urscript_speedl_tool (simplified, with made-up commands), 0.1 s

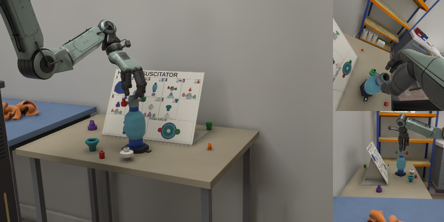R -142 337 1584, 1 100 1, 68 0 -74, 49, tips 19 22 148, 31 90 150, 8 91 149, -13 48 80. Base. Camera 1328, -1 25 97, 100 4 0

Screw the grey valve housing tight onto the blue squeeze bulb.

speedl(in_tool([0.001, 0.000, 0.073, 0.00, -0.01, 0.16]), a=5)
rq_move(150)
set_thumb([0.000, -0.010, 0.000])
set_index([-0.010, 0.010, 0.000])
set_middle([0.000, 0.010, 0.010])
set_ring([0.000, 0.000, 0.000])
set_base([0.000, 0.000, 0.00])
